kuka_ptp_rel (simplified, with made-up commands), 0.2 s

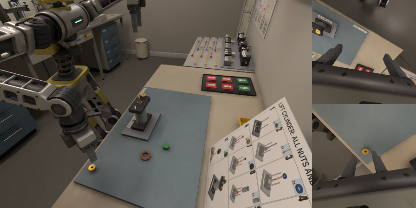R joints 69 99 -88 101 -90 71 -47, 295 -530 89, -1 1 -100, 75 -66 -1, 41. L joints 113 8 -84 82 -69 102 -103, 403 -26 359, 0 0 -100, 0 100 0, 110. Torso joints 432. Base. Camera 553 -843 526, -8 80 -60, 100 7 -5

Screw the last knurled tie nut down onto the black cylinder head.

R: PTP_REL {A1 -2.39, A2 -1.16, A3 -2.57, A4 -2.65, A5 0.25, A6 -4.83, A7 -5.59}
